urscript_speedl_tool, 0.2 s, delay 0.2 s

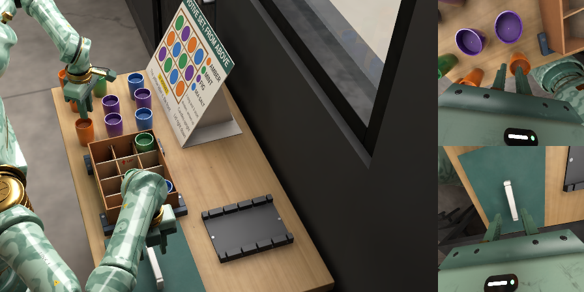R -130 1144 791, 1 100 0, 94 -1 33, 40. L -349 1157 1264, 0 100 0, -31 0 -95, 20. Base. Camera 1258, 1 71 70, 100 -2 0

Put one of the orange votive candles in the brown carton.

speedl(in_tool([0.000, 0.000, 0.000, 0.00, 0.00, 0.00]), a=5) # right
rq_move(162) # right
speedl(in_tool([-0.003, -0.001, 0.030, 0.00, 0.00, 0.00]), a=5) # left
rq_move(208) # left
set_base([0.000, 0.000, 0.00])
